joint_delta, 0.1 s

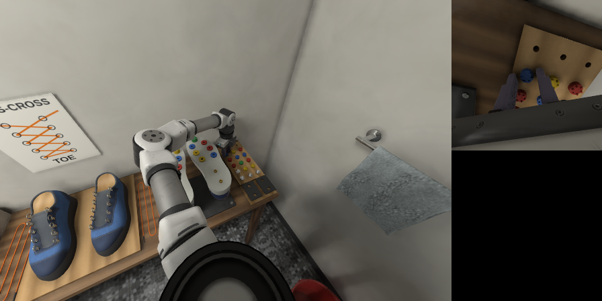R joints -38 93 108 78 83 73 85, 838 11 18, 0 0 -100, 83 -55 0, 31. Torso joints 660. Base. Camera 251 2 640, 70 1 -72, 2 -100 0

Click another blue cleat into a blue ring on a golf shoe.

R501497502499503497500500 B500500500
